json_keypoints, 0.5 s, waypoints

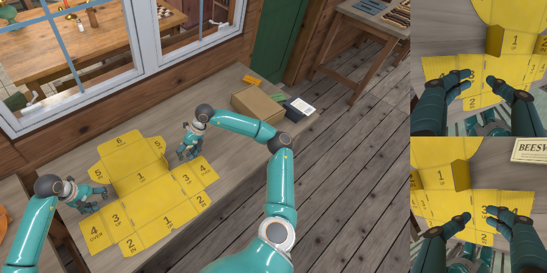R 570 -216 109, 2 37 -93, -6 -93 -37, 26, tips 0 -22 145, 12 22 146, -12 21 147. L 595 152 110, -2 -37 -93, -4 -93 37, 26, tips 0 22 145, 12 -21 147, -12 -21 146. Base. Camera 75 113 1006, 47 -40 -79, -61 -79 4
{"right": {"points": [567.8, -260.4, 221.0, 571.5, -194.7, 118.0, 568.8, -237.9, 100.9], "thumb": [0.0, -22.2, 145.3], "index": [11.5, 21.7, 146.4], "middle": [-11.5, 21.1, 146.7]}, "left": {"points": [596.7, 196.3, 221.2, 593.6, 130.5, 118.2, 595.7, 173.3, 101.2], "thumb": [0.0, 22.1, 145.2], "index": [11.5, -21.0, 146.5], "middle": [-11.5, -21.0, 146.5]}, "base": [0.0, 0.0, 0.000]}

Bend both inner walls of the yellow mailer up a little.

{"right": {"points": [511.9, -350.0, 183.1, 515.0, -284.3, 80.1, 512.3, -327.4, 63.0], "thumb": [0.0, -22.3, 145.2], "index": [11.5, 21.9, 146.4], "middle": [-11.5, 21.7, 146.7]}, "left": {"points": [550.7, 291.3, 183.7, 546.8, 225.4, 80.8, 548.9, 268.4, 63.6], "thumb": [0.0, 22.2, 145.2], "index": [11.5, -21.1, 146.3], "middle": [-11.5, -20.9, 146.5]}, "base": [0.0, -0.1, 0.000]}
